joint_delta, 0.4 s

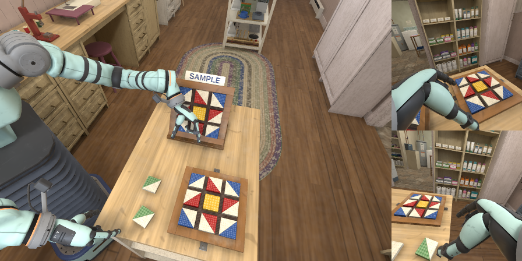R joints 60 13 -47 88 54 -73 92, 512 144 184, -9 58 -81, 99 17 1, 45, tips 13 0 105, 13 79 105, 6 36 62. L joints 1 49 24 104 83 -75 61, 464 473 177, 33 -52 -79, -85 -53 0, 54, tips 12 7 104, 12 -85 105, 6 -36 62. Torso joints 283. Base. Camera 752 195 705, -42 48 -77, 73 69 3

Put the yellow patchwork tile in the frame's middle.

done
